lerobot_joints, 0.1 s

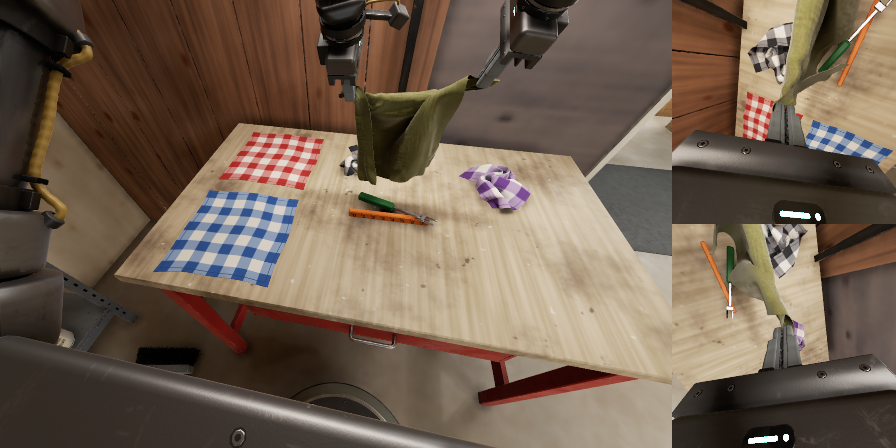R joints 133 16 -115 76 -69 25 63, 653 -157 1155, 40 11 -91, 92 -2 40, 2. L joints 129 6 -117 75 -66 23 71, 659 85 1108, 40 -6 -92, -92 -2 -40, 2. Torso joints 648. Base. Camera 125 13 1339, 63 12 -77, 18 -98 0
{"right_j1.pos": 132.7, "right_j2.pos": 16.0, "right_j3.pos": -115.2, "right_j4.pos": 76.5, "right_j5.pos": -69.2, "right_j6.pos": 25.4, "right_j7.pos": 62.6, "right_grip.pos": 2, "left_j1.pos": 128.9, "left_j2.pos": 6.1, "left_j3.pos": -117.0, "left_j4.pos": 74.6, "left_j5.pos": -66.0, "left_j6.pos": 22.7, "left_j7.pos": 71.2, "left_grip.pos": 2, "t1.pos": 647.6, "forward.pos": 0.0, "left.pos": 0.0, "turn_left.pos": 0.0}

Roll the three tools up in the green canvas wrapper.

{"right_j1.pos": 133.7, "right_j2.pos": 15.5, "right_j3.pos": -115.3, "right_j4.pos": 77.1, "right_j5.pos": -70.2, "right_j6.pos": 24.8, "right_j7.pos": 63.1, "right_grip.pos": 0, "left_j1.pos": 130.7, "left_j2.pos": 5.9, "left_j3.pos": -116.7, "left_j4.pos": 75.1, "left_j5.pos": -67.1, "left_j6.pos": 22.6, "left_j7.pos": 71.1, "left_grip.pos": 0, "t1.pos": 647.6, "forward.pos": -0.1, "left.pos": 0.0, "turn_left.pos": 0.0}
